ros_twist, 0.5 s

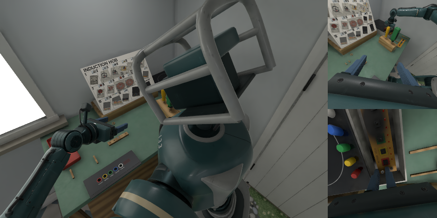R 384 -578 799, 1 0 -100, -92 38 -1, 17. L 376 -7 1025, 7 -86 -50, -100 -9 0, 86. Base. Camera -21 281 1488, 37 -65 -67, -88 -48 -3

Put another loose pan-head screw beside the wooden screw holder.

right_twist: {linear: {x: 0.000, y: 0.000, z: 0.002}, angular: {x: 0.00, y: 0.00, z: 0.00}}
right_gripper: {position: 0.000}
left_twist: {linear: {x: 0.000, y: 0.000, z: 0.000}, angular: {x: 0.00, y: 0.00, z: 0.00}}
left_gripper: {position: 0.086}
cmd_vel: {linear: {x: 0.000, y: 0.000}, angular: {z: 0.000}}
